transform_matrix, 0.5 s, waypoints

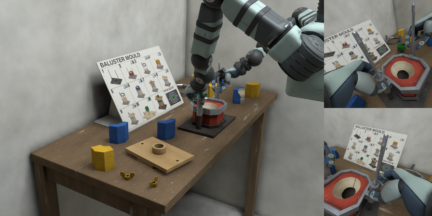R 451 -149 127, 6 60 -79, 100 -8 2, 15, tips 12 26 104, 20 54 105, 5 53 105, -9 36 47. L 454 27 128, -12 -44 -89, -95 30 -2, 15, tips 13 -26 104, 19 -53 105, 5 -53 105, -8 -36 47. Base. Camera -98 1198 598, 49 -79 -36, -85 -53 0
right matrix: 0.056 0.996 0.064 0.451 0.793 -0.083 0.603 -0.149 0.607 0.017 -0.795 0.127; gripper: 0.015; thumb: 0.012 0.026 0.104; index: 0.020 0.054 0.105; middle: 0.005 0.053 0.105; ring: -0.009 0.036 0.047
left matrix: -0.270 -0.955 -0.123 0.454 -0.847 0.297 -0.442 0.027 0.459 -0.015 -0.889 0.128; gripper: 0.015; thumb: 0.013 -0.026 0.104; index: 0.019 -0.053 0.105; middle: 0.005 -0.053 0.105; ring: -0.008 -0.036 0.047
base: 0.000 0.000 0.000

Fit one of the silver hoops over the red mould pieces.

right matrix: 0.056 0.996 0.065 0.451 0.792 -0.084 0.604 -0.149 0.608 0.017 -0.794 0.126; gripper: 0.030; thumb: 0.012 0.017 0.104; index: 0.020 0.062 0.105; middle: 0.005 0.062 0.105; ring: -0.009 0.035 0.049
left matrix: -0.270 -0.955 -0.124 0.453 -0.846 0.297 -0.443 0.027 0.459 -0.015 -0.888 0.127; gripper: 0.030; thumb: 0.013 -0.017 0.104; index: 0.019 -0.062 0.106; middle: 0.005 -0.063 0.105; ring: -0.008 -0.035 0.049
